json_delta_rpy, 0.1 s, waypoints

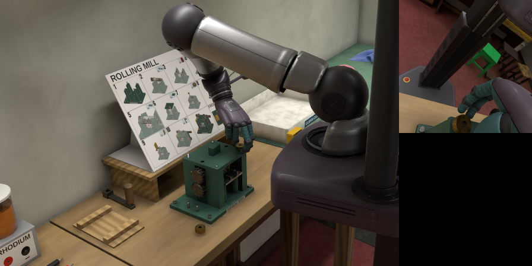R 386 -203 157, 0 0 -100, -88 48 0, 34, tips 15 22 124, 24 71 126, 7 71 126, -10 40 64, -21 38 58. Camera -195 950 798, 48 -77 -42, -86 -50 -6

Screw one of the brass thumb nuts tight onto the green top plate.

{"arm": {"position": {"x": -0.1, "y": 0.9, "z": 0.6}, "rotation": {"roll": 0.0, "pitch": 0.4, "yaw": 47.6}, "thumb": {"thumb_x": -0.4, "thumb_y": -0.1, "thumb_z": 0.1}, "index": {"index_x": 0.0, "index_y": -0.1, "index_z": 0.0}, "middle": {"middle_x": 0.0, "middle_y": 0.4, "middle_z": 0.0}, "ring": {"ring_x": 0.0, "ring_y": 0.0, "ring_z": 1.4}, "little": {"little_x": -0.1, "little_y": 1.0, "little_z": 0.6}}}
